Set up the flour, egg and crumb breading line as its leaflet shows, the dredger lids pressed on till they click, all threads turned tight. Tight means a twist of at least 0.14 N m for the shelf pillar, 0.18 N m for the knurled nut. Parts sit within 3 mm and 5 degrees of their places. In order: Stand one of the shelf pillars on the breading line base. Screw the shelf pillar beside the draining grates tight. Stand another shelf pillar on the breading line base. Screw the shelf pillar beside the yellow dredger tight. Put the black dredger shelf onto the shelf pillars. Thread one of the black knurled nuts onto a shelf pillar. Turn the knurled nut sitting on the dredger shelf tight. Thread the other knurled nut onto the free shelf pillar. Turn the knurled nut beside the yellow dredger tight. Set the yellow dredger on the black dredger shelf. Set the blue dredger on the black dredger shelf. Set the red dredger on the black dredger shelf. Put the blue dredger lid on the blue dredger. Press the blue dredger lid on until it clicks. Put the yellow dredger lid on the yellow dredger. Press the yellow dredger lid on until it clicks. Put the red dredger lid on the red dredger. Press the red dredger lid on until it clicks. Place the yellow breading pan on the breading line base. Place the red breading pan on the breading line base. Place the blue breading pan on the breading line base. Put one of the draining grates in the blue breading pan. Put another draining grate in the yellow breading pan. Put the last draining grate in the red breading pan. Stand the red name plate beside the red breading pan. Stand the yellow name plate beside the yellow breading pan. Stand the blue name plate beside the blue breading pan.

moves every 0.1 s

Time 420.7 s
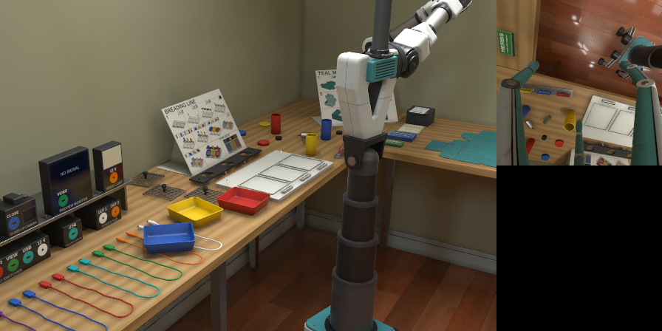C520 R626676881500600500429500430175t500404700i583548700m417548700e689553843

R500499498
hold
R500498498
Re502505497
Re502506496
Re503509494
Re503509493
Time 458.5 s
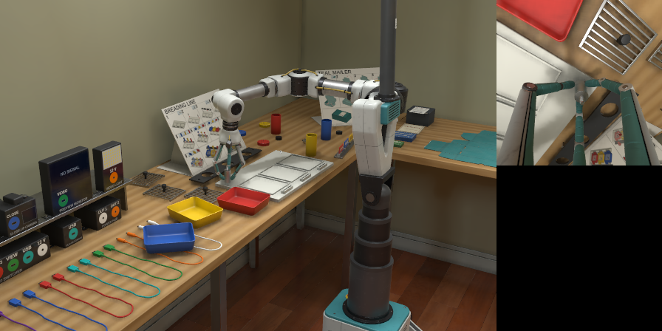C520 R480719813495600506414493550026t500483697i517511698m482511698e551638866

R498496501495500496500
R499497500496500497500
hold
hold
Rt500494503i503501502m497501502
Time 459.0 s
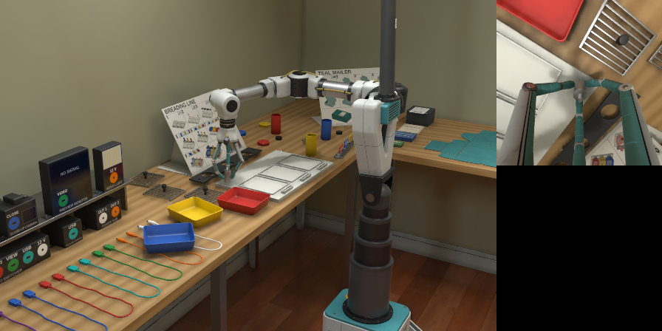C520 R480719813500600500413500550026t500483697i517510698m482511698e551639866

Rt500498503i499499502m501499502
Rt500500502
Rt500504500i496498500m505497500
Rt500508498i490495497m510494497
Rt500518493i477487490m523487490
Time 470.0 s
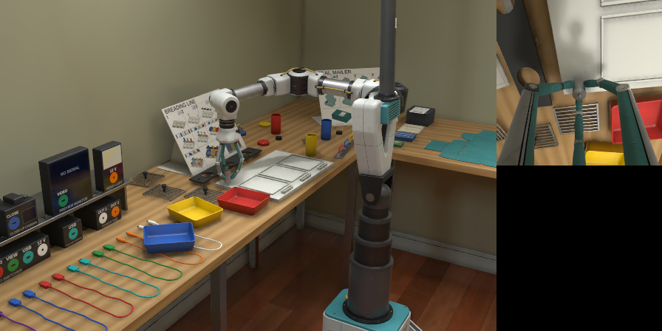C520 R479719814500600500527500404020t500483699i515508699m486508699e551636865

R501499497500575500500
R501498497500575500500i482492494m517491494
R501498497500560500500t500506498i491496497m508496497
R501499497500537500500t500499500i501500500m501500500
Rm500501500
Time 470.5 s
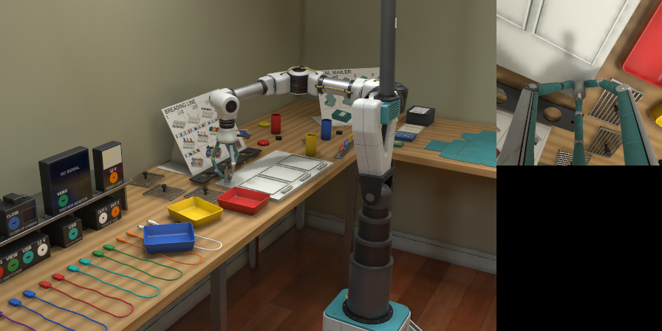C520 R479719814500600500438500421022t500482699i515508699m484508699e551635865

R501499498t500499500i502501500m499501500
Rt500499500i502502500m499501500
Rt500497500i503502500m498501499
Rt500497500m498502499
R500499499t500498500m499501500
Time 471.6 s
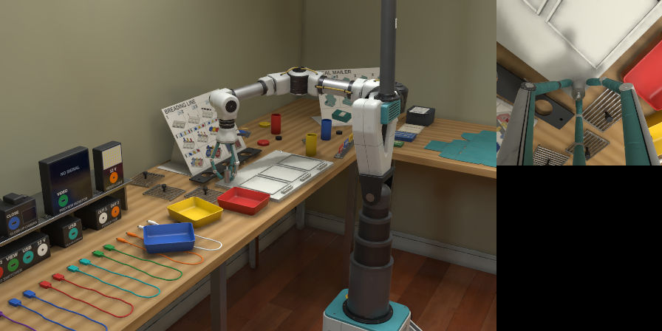C520 R479719813500600500474500403035t500477699i521512700m479511699e551635865

R501498499500426500500e500500500
R501498499500425500500
R500498499501425500500
R501499498500425500500
R500500498500425500500
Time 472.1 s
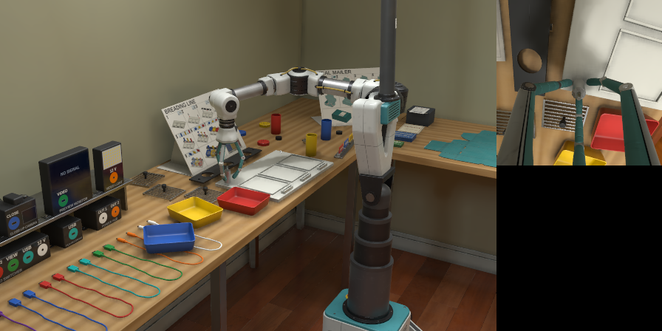C520 R479719813501600500573500432035t500477699i521512700m479511699e551636865

R500500499500424500500
R500499499500424500500
R501499499500424500500
R501499498500425500500
R501499499500425500500
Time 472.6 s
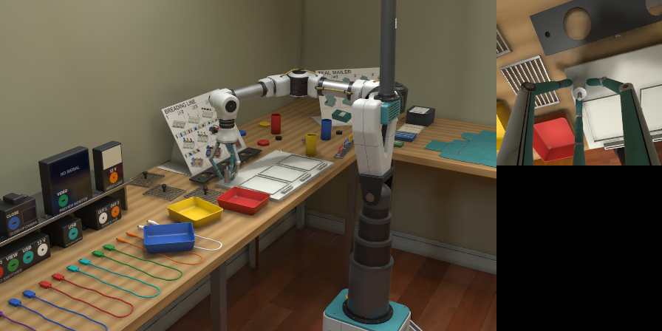C520 R479719813501600500594499533035t500477699i521512700m479511699e551638865

R500499499500425500500
R500499499500425500500
R500499499500425500500
R501499498500424500500
R501499498500424500500
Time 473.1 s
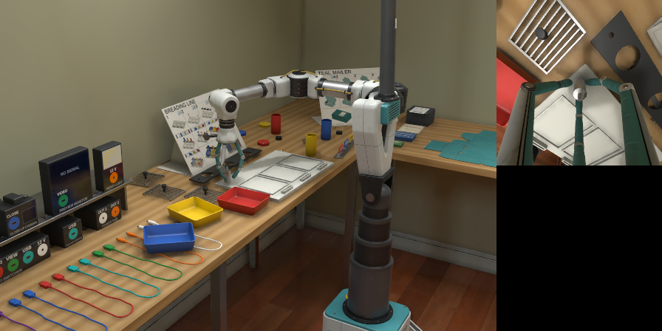C520 R479719813500600500514499599035t500477699i521512700m479511699e551639865

R501499499500424500500
R500499499500425500500
R500499499500425500500
R501499498500425500500
R501499499500425499500i499500500
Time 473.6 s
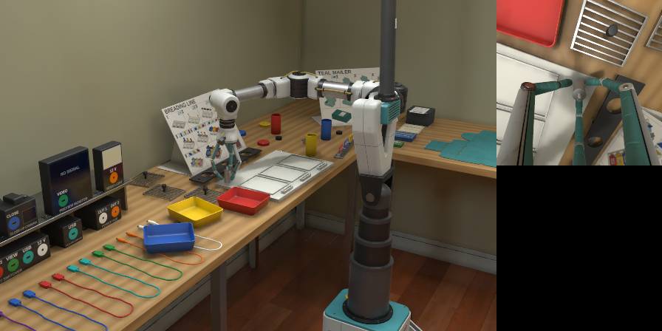C520 R479719813500600500426500567035t500477699i521512700m479511699e551640866

R501499499500424499500t500504501i495497500m504498501
R500499499500425500500
R500499498500439500500t500504500i495497500m504498500
R500499499500463500500t500504499i495497499m505497499
Rt500511496i487492495m514492495
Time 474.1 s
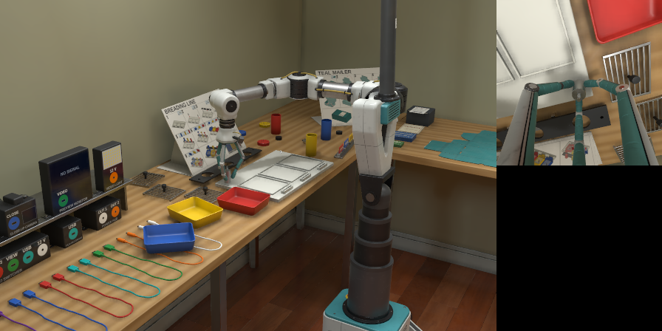C520 R479719813500600500403500477023t500482699i515509700m483509700e551641866

Rt500513496i485491494m517491494
Rt500509498i489493496m513494496
Rt500508498
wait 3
Ri490494496m511495496
hold
hold
R500499499500524500500m512495496
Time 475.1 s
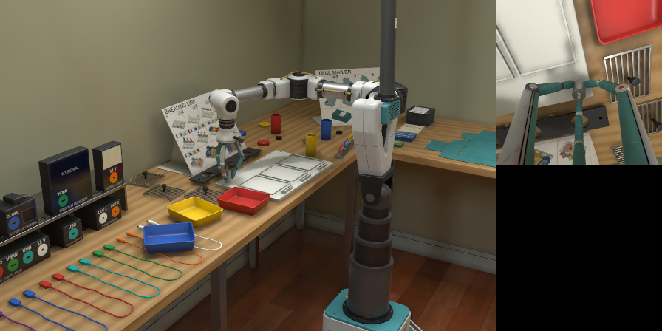C520 R479719813500600500403500476021t500483699i514508699m484508699e551641866

R500499499500548500500
R500499499500568500500
R500499499500573500500i488495496m511492496
R500499499501575500500i487495496e500495499
R499499499501575500500
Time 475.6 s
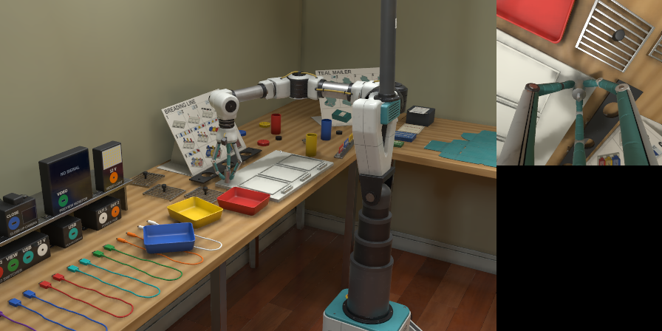C520 R479719814500600500418501557021t500483699i515507699m485509699e551641866

R500499499501576500500t500509497
R500499500500576501500i487496496
R500499500500576501500
R500499500500576501500
R500499500500576500500t500510497i486495495m513492495
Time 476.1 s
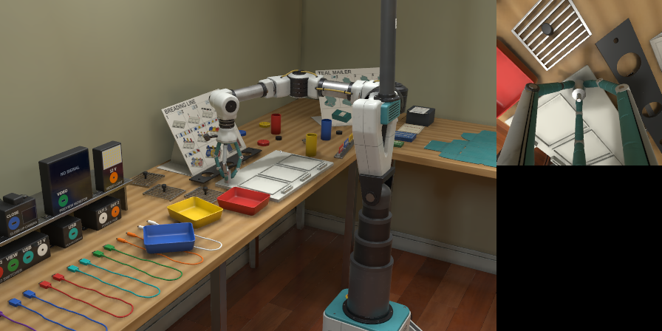C520 R479719814500600500524500597021t500483699i514508699m484509699e551639866

R501499500500576500500i486494495m513491495
R501499500500575500500m514491495
R501499499501575500500
R501499499501575500500
R501499499500576500500
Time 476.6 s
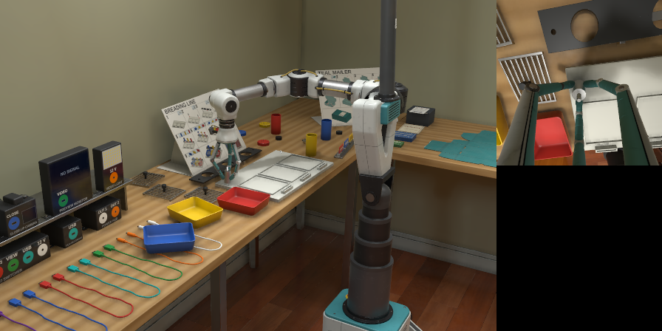C520 R479719814500600500597500524021t500483699i514508699m484509699e551638866

R501499499500576500500
R501499499500576500500
R501499499500575500500
R501499499500575500500
R501499498500576500500e499495498
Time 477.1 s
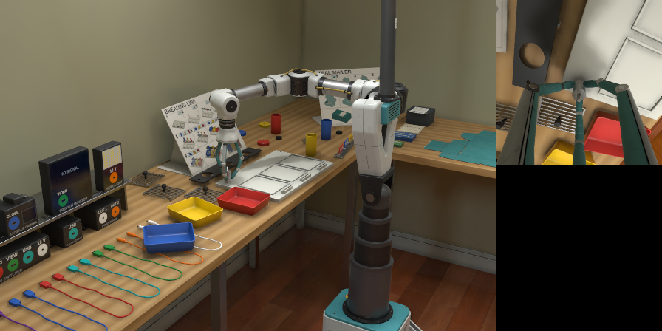C520 R479719814500600500567500425021t500484699i514508699m485509699e551637866

R501499498500576500500
R501499498500576500500
R501499498500575500500
R500499498500575500500
R500499498500572500500t500507498i489496497m510493496
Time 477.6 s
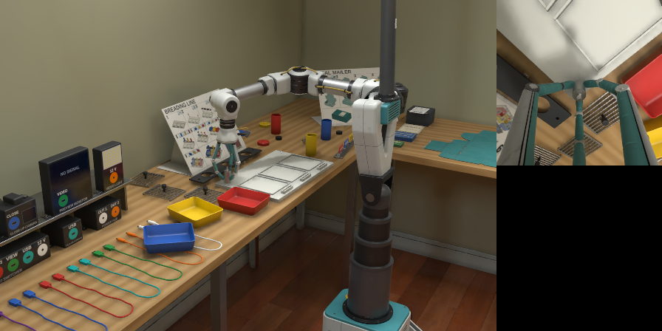C520 R479719814500600500475500403021t500484699i514508699m485509699e551635866

R500499498500552500500t500502499i496499499m503498499
Rt500499500i501500500m499500500
Rt500499500i501501500m499501500
Rt500498500i501501500m498501500
Rt500498500i501502500m498501500
Rt500496500i503502500m496502500
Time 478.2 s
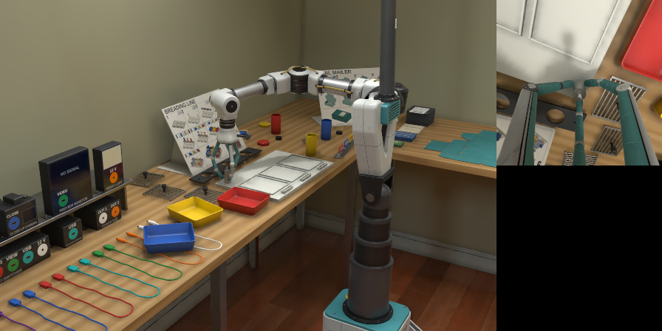C520 R479719814500600500435500424027t500481699i516509700m482511700e551634865

Rt500497500i504502500
Ri503502500
Rt500499501
R501499499500497500500
R500499499500476500500t500499500
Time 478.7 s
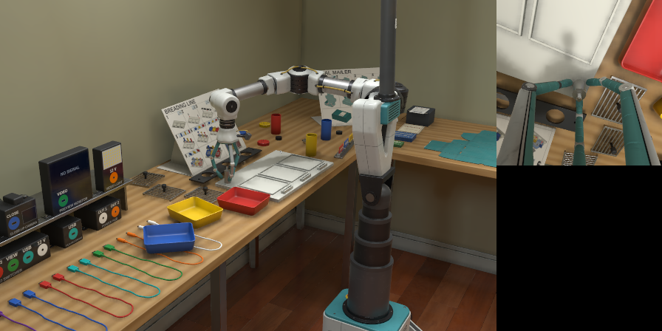C520 R479719814500600500435500424034t500477699i520512700m479512700e551634865

R500499500500453500500
R499499499501435500500
R500499499501427500500
R500499498501425500500
R501499499500425500500
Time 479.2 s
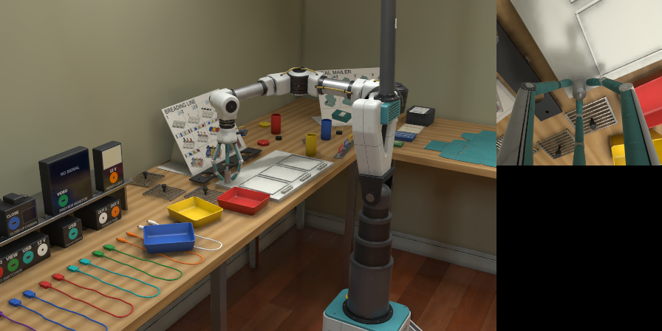C520 R479719814500600500514500401035t500476699i520512700m479512700e551636865

R500499499500425500500
R500499499500425500500
R501500499500424500500
R501500498500424500500
R501499499500424500500
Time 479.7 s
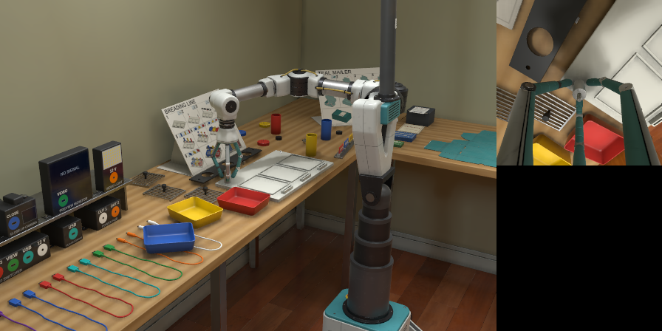C520 R479720814500600500594500466035t500476699i520512700m479512700e551638866

R500498499500425500500
R500499499501425500500
R500499499500425500500
R501499498500425500500
R501499499500425500500
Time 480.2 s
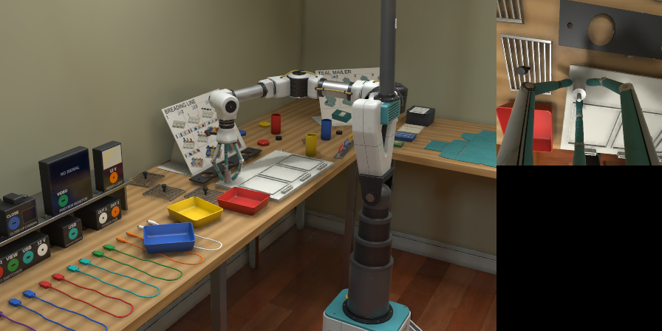C520 R479719814500600500580499559035t500476699i520512700m479512700e551639866

R501499499500424500500
R500499499500424500500
R500499498500424500500
R500499498500425500500
R501499499500425500500
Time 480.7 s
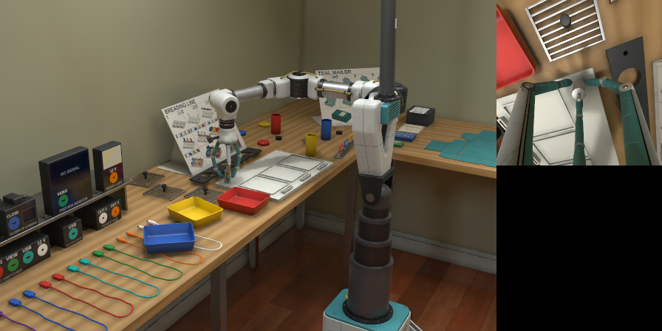C520 R479719814500600500474500597035t500476699i520512700m479512700e551640866

R501499499500425500500
R501499499500425500500
R500499499500425500500t500502500i497498500m502498500
R500499499500424500500t500504500i495497500m504497500
R500499499500428500500m504497500
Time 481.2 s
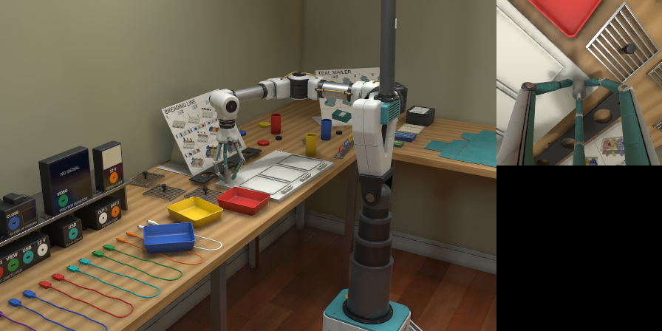C520 R479719814500600500402500522030t500478699i518510700m481511700e551641866

R501499499500449500500t500504500i497498500m504498500
R501499499500472500500t500502500i496498499m504498499
Rt500510497i486491495m513492495
Rt500514495i480488492m519489492
Rt500512496i483488493m516491494
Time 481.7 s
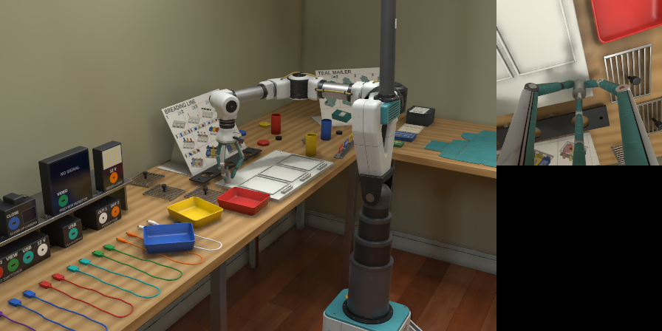C520 R479719814500600500403500476021t500483698i514509699m486508699e551642866

Rt500510497i485489494m514493495
Rt500509497
R500499499501504500500i486490494m513493495
R501499499501524500500e499496498
R501499499501548500500
R501499499500566500500i485490494
R501499499500573500500i484490493m513492495
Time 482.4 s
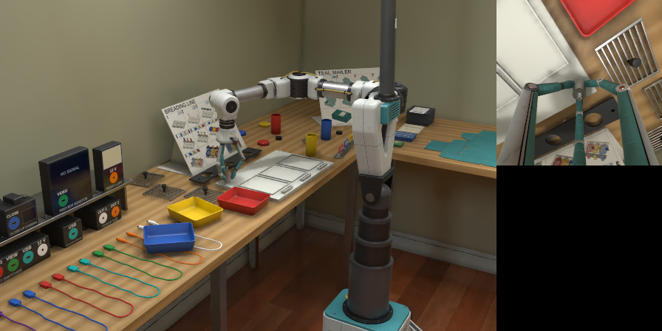C520 R479720814500600500402500519021t500483698i515508699m486509699e551640866

R501499499500575500500
R501499499500575500500t500510497i483490493m513491495
R501499498500575500500t500511496i482491493
R501499498500575500500m514491494
R501499498500576500500i482490493
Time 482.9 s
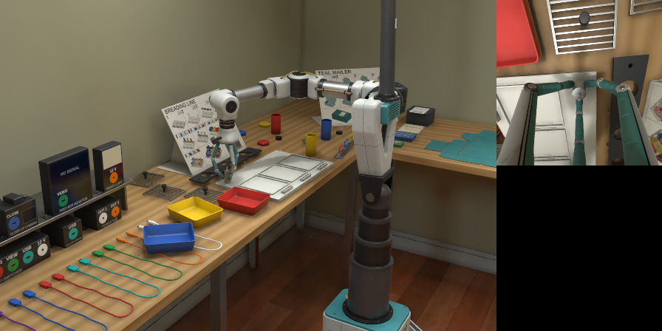C520 R479720814500600500470500595021t500483698i515508699m486508698e551640866

R501499498500576500500t500512496i481490492m515490494
R501499498500576500500t500513496i480489492m516489494
R501499498501575500500t500515496i478488491m518488493
R501499498501575500500t500513496i480489492m516489493
R501499498501575500500e499495498
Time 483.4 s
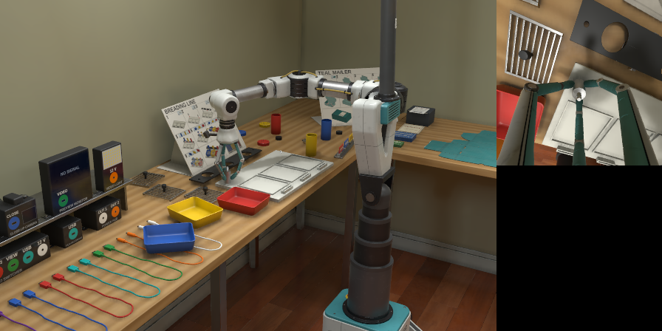C520 R479720814500600500563500578020t500483698i515508699m487508698e551639866

R500499498500576500500m515490494
R500499498500576500500t500513496i481490492
R500499498500576500500
R500499498501576500500m514490494
R500499499501575500500
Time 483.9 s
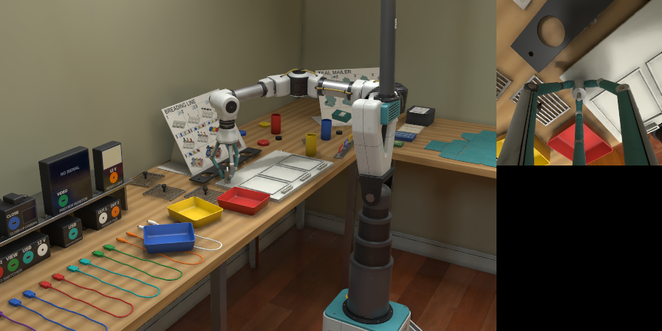C520 R479720813500600500595500470021t500483698i514508699m486508698e551637866

R500499499500575500500
R500499499500575500500
R500499499500576500500
R500499499501576500500
R500499499501576500500
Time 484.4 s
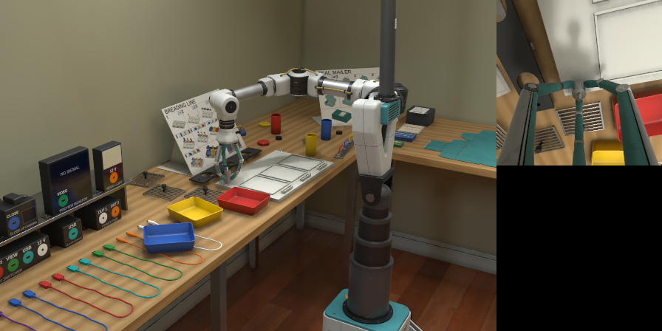C520 R479720814500600500517500402021t500483698i514508699m486508698e551636865

R500499499500576500500
R501499500500572500500t500510497i486492495m512492496
R501499499500551500500t500503499i495497499m504497499
R501499499500528500500t500499500i501500500m499500500
Rt500498500i501500500m499500500
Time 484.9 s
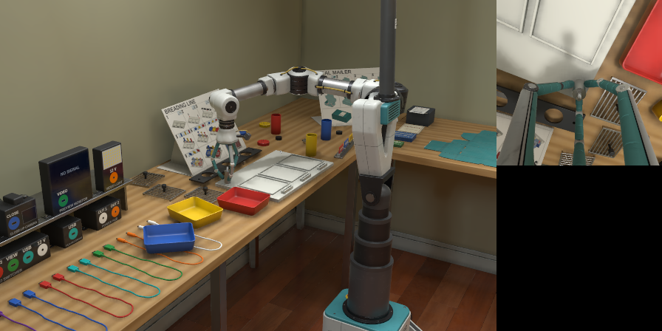C520 R479720814500600500436500423023t500482698i515509699m485508699e551635865

Rt500498500i501501500m499500500
Rt500498500i502501500m498501500
Rt500498500
Rt500499500
R500499499501496500500i502502500m498501500
R501499499501476500500t500499501i503502500m497502500
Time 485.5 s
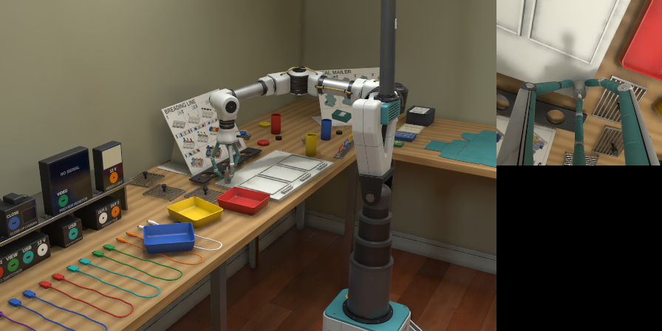C520 R479720814500600500434500425029t500479698i518510699m482510699e551635865

R501499499500454500500t500498501
R501499498500436500500
R501499499500429500500
R501499498500427500500t500499500
R501499499500427500500
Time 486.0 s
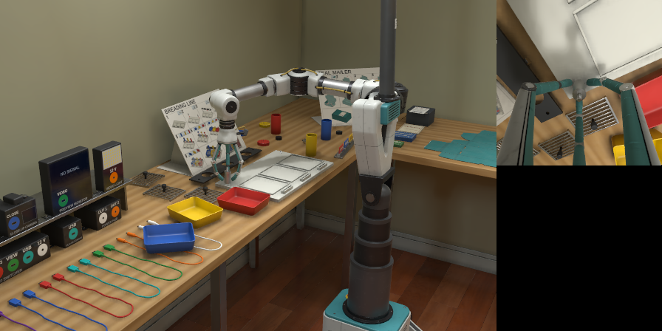C520 R479720814500600500501500400034t500477699i520512699m480512699e551637866

R500499499500427500500
R500499499500427500500
R500499498500427500500
R501499498500426500500
R501499499500426500500
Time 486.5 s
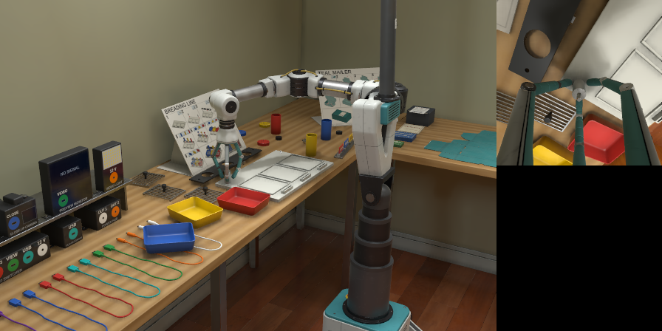C520 R479720814500600500592500461035t500476699i520512699m480512699e551638866

R501499499500426500500
R500499499500427500500e500500499
R500499499500427500500
R500499498500427501500
R501499498500427500500
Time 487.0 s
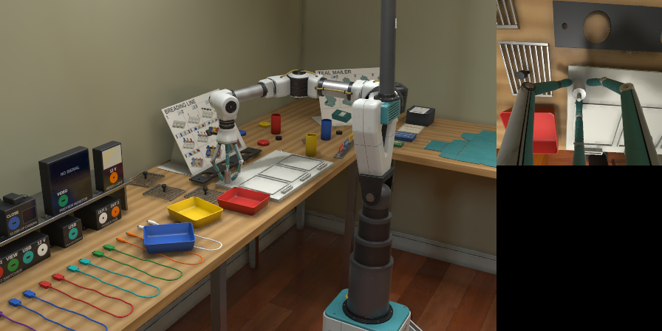C520 R479720814501600500585500553035t500476699i521512699m480512699e551639866

R501499499500427500500
R501499499500426500500
R500499499500426500500
R500499499500426500500
R500499499500427500500
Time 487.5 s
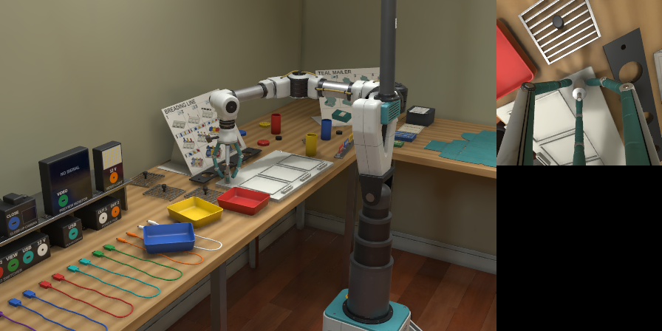C520 R479720814500600500485500599035t500476699i521512699m480512699e551640866

R500499498500427500500
R501499498500427500500
R501499499500427500500t500502500i498499500m502499500
R501499499500427500500t500505500i496497500m504498500
R500499499500430500500
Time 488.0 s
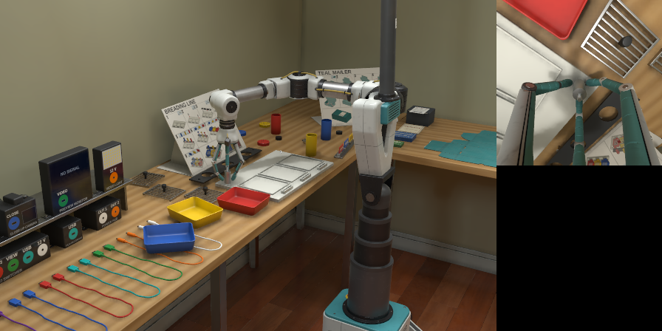C520 R479720814500600500407500536031t500478699i519511699m481511699e551641866

R500499499500450500500t500504500i496497500m504498500
R500499499500473500500t500504500i496498500m504498500
Rt500503499i496498499m504498499
Rt500514495i482490493m518490493
Rt500524490i470482485m530483485
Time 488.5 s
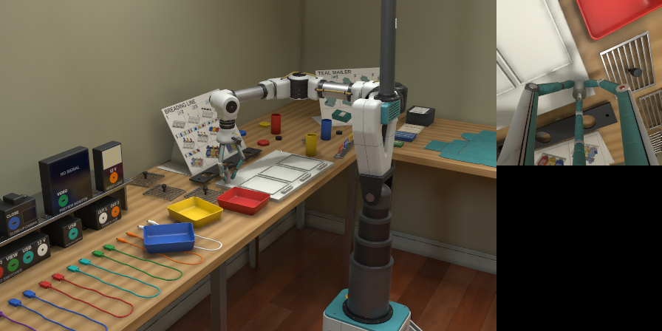C520 R479720814500600500400500492023t500483699i515509700m484509699e551641866

Rt500525490i469481484m532482484
R500499499501513500500t500523491i470482485m530483486
R500498499501536500500t500524491i469481485m532482485
R500498499500558500500i468481484m532481484
R500498499500571500500i467482484
